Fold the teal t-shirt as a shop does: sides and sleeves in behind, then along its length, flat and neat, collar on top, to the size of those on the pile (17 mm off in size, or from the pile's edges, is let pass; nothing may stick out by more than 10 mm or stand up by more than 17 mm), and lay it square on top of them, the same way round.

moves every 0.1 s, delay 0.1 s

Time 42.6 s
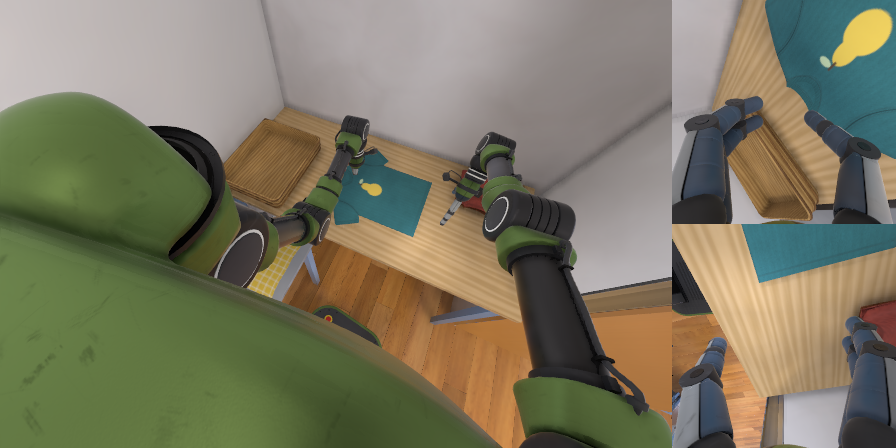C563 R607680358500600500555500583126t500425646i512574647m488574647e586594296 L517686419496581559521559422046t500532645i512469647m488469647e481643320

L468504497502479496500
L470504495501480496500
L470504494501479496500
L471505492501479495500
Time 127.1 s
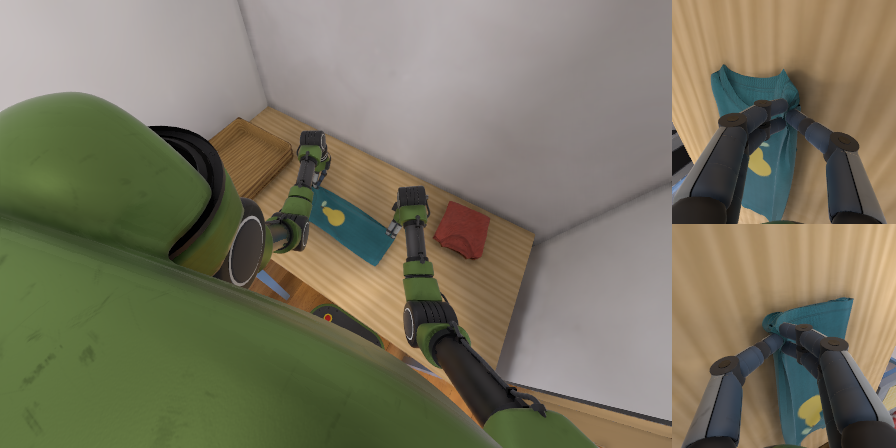C563 R557704343479594473442466426000t500490645i512503646m488503647e556646258 L482704402479594472557535574000t500511645i512496647m488496646e469647318

R507509508499500501500 L506509507499500501500
R506508506 L505507506
R505506505499500501500 L504506505499500501500
R503505503 L503504504
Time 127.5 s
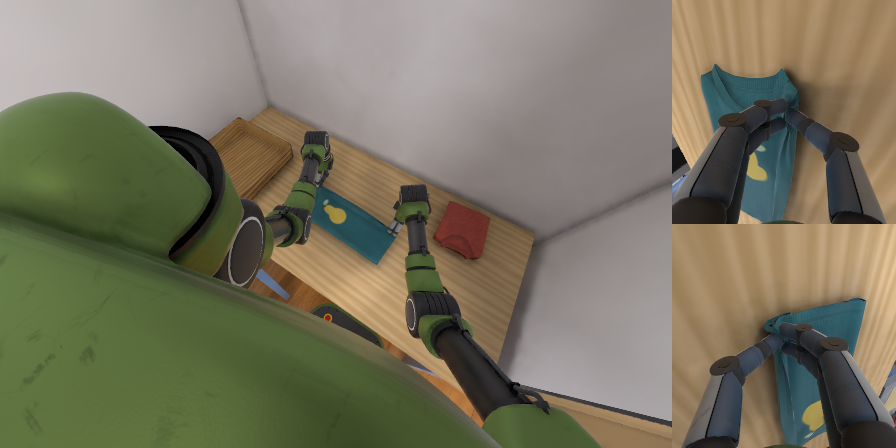C563 R559708346478593471443464426000t500490645i512503646m488503647e557644262 L483708404478593471557537574000t500511645i512496647m488496646e470644322

R502503502 L502502502
L501501501
R501500500
hold
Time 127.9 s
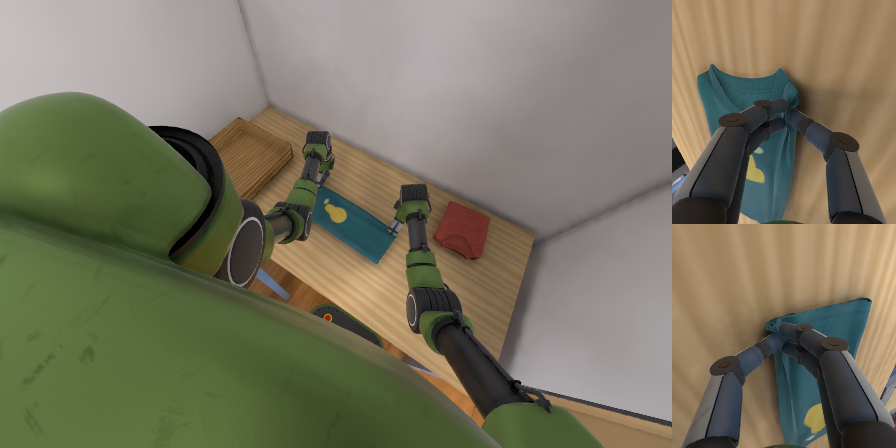C563 R560709347477593471443463427000t500490645i512503646m488503647e557642264 L484709405477593470557537573000t500511645i512496647m488496646e471643324

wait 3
L500499499
hold
Rt500518491i500487493m500486493 Lt500482490i500514492m500513493
Rt500501497i500505498m500504498 Lt500499497i500497498m500495498
Rt500481500i500522500m500521500 Lt500519501i500482500m500482501
Rt500475501i500528500m500527500 Lt500525502i500476501m500476501
Rt500474502m500525501 Lt500526502i500477501m500476501
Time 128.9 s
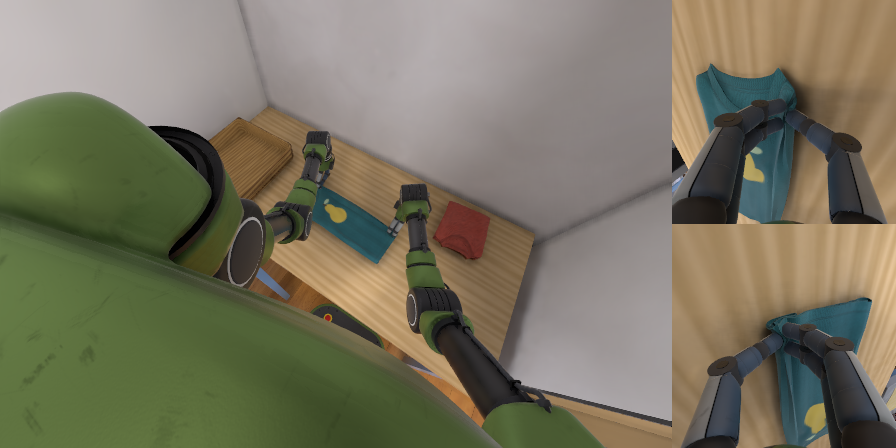C563 R560709347477593471443463427005t500487643i512509645m488509646e557642264 L484709406477593471557537574006t500514643i512491646m488491645e471643324

Rt500486501i500516501m500517500 Lt500513500i500482500m500482500
Rt500495500i500508500 Lt500504500m500490500
Rt500498500 Lt500502500
hold
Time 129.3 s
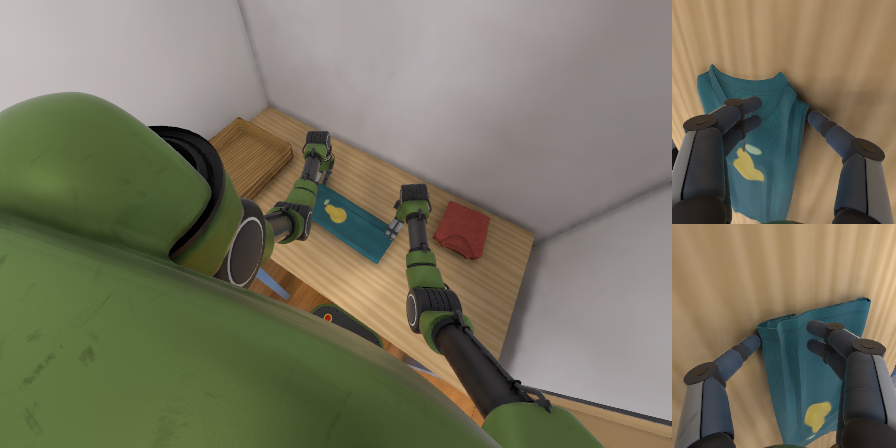C563 R560709347477593471443463427052t500464645i512534647m488534647e557642265 L484709406477593471557537574052t500536645i512467647m488466647e471643324

Rt500498500
hold
L501499499
R501499500 L501499500
R501499501t500497501 L502499501t500502500
R502499501 L502498501
R502498501 L503498501
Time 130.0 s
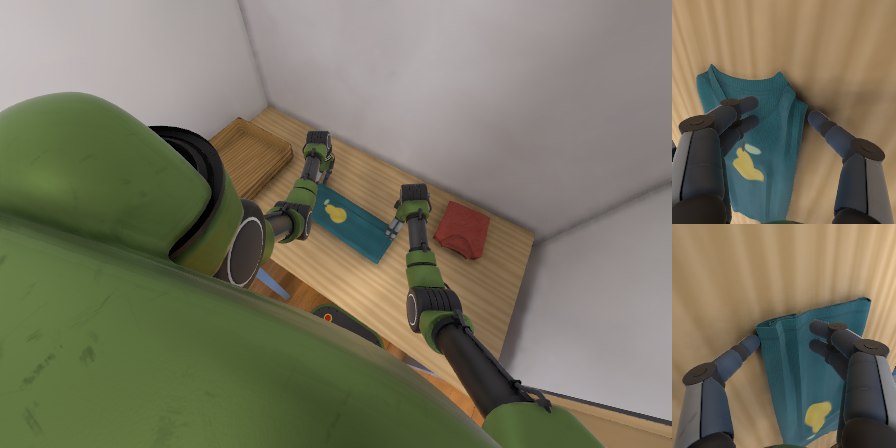C563 R560709348477593471443463427055t500464645i512535646m488536647e557642265 L484709406477593471557537574054t500536645i512464647m488465647e471642325

R503498502500500501500 L503497501
R503497503 L504497502t500499500
L503496502
R502496501t500500499 L502496501501501500500
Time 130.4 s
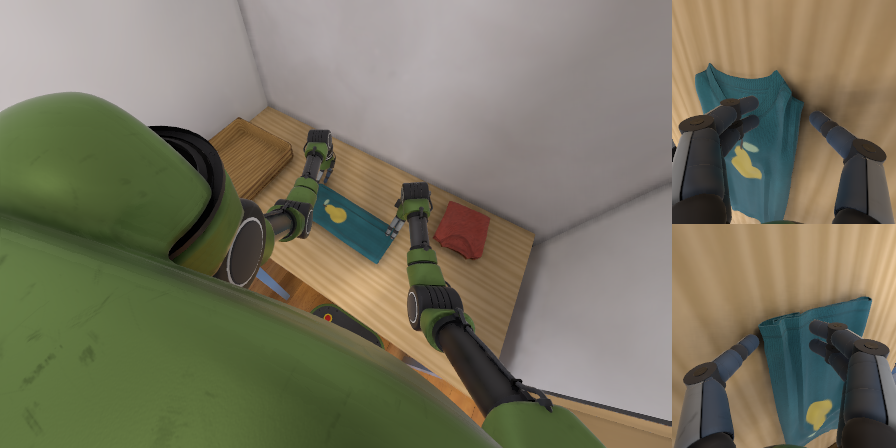C563 R561708349477593471443462427056t500462646i512535646m488536647e558641266 L485708407477593471557537574056t500537645i512464647m488465647e472642325

R501493500502501499500t500501499 L501493500502501499500
R501488499503502497500 L501488499503501498500
R500484498504502496500t500501500 L501483499504502497500
R500480499505502496500 L502480499505502496500
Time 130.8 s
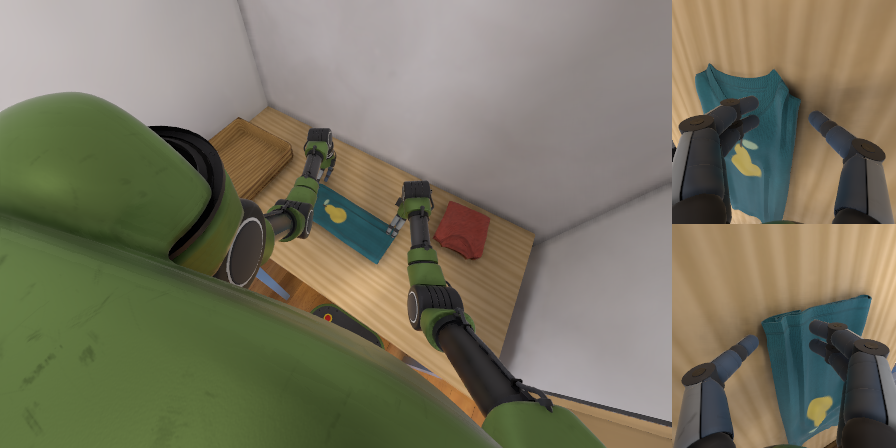C563 R561706349478594473442465427056t500463645i512535646m488536647e557642264 L486706407478594473558535574055t500537645i512464647m488465647e471643324

R500479498506503495500 L502479498506503495500
R500479498506504495500 L503479498506503495500
R500481495505506495500 L503481496506505495500
R499482493505509495500 L504483495505507495500
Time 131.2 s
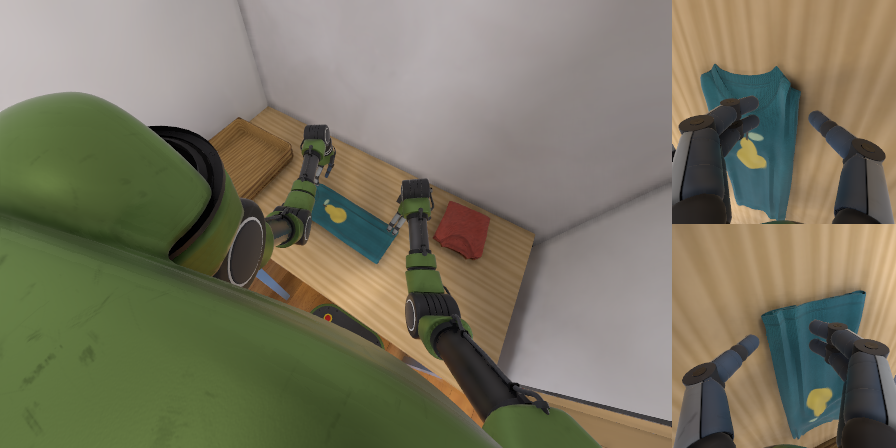C563 R561700349482596479438473427055t500463645i512535646m488536647e556644261 L487700408482596479562527574055t500537645i512464647m488465647e470645321

R499483492505511495500 L504486493505509494500
R498484491505512494500 L505487494505509494500
R498484491505513494500 L505488493505509495500
R498485490504513494500 L505487493505509495500
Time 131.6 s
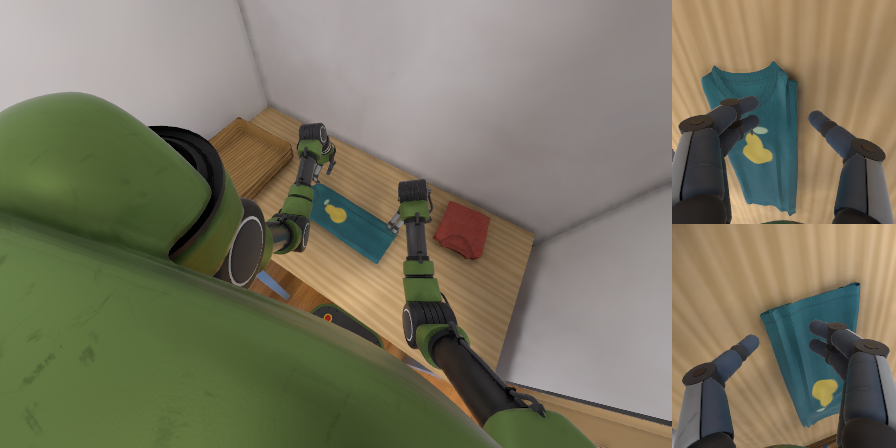C563 R561694348486598487428481433055t500463645i512535646m488536647e555647257 L488695406487598487570518569055t500537645i512464647m488465647e469647316

R499485491504512495500 L505488493504509495500
R499487492504511495500 L504489494504508495500
R500489493503509496500 L503491495503507496500
R500492495502506497500 L502494496
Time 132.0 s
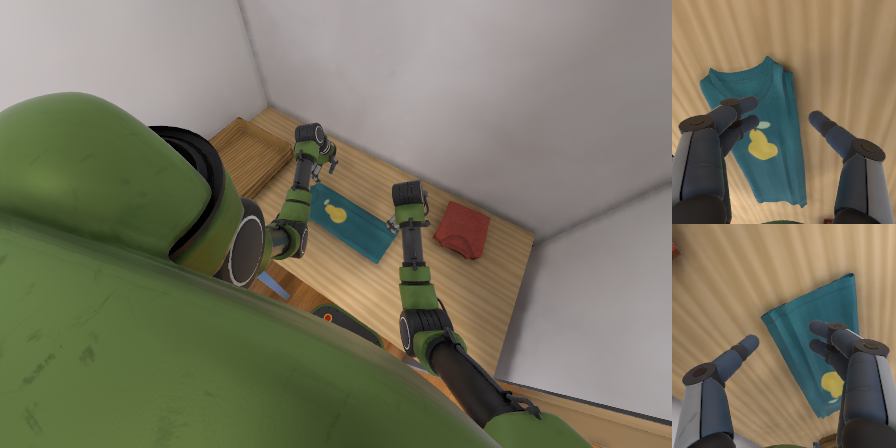C563 R561689345491599494418490444055t500463645i512535646m488536647e553648253 L490691405492599494578510562055t500537645i512464647m488465647e468649313

R500496497501503499500 L501496497501502499500
L501498499
hold
R500499499
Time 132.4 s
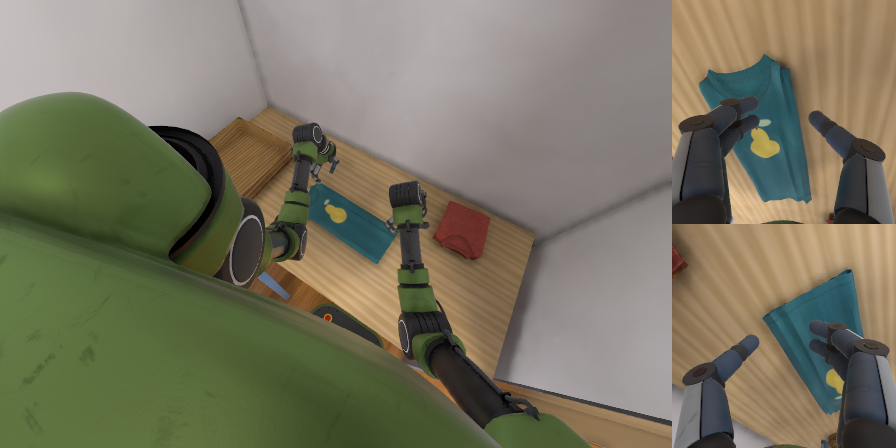C563 R561687344494600497415493449055t500463645i512535646m488536647e553649252 L491690404494600496580507559055t500537645i512464647m488465647e468649312

hold
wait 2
R500499498 L500498498
R500494498e500495501 L500494498e500495501
R500486498e500487501 L500486498e500487501
